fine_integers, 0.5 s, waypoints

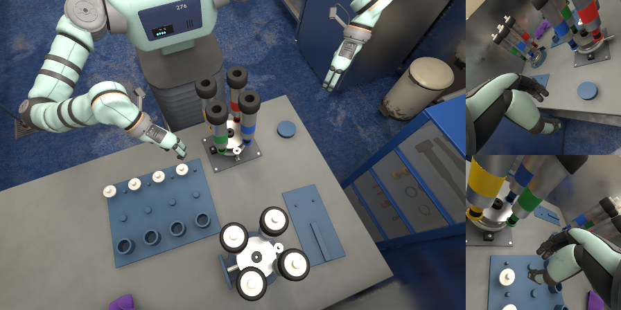R 537 -121 961, 0 1 -100, 71 71 1, 28, tips 13 19 105, 20 60 105, 5 61 105. L 502 358 1003, 0 0 -100, -71 71 0, 43, tips 13 -11 104, 20 -67 105, 5 -67 105. Base. Camera 878 -63 1578, -40 13 -91, 35 94 -2
53653,-12136,96132,-11979,-29015,-109,2843,1257,1917,10460,1958,5972,10521,518,6068,10524,50168,35761,100285,-11983,29038,-56,4346,1297,-1124,10411,2041,-6743,10515,526,-6717,10520,0,0,0

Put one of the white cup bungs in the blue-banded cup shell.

53727,-12393,87356,-11987,-29023,-63,2943,1255,1776,10478,1953,6024,10529,521,6064,10504,50193,35776,100247,-11986,29042,-52,4355,1338,-1122,10407,2038,-6749,10512,520,-6689,10519,12,-1,-2
